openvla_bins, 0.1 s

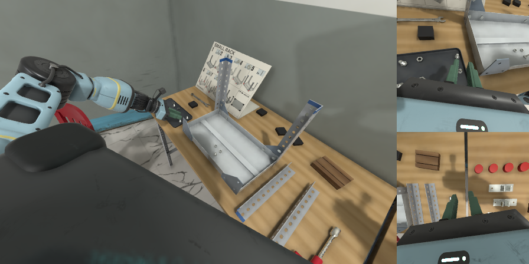R 533 205 272, 24 44 86, 72 51 -46, 26. L -104 -88 768, 76 24 60, 27 72 -64, 20. Base. Head 28 49. Camera 576, 0 -66 -75

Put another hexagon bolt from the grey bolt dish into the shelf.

128 128 128 128 128 128 60 129 133 133 128 128 128 47 128 128 128 128 128
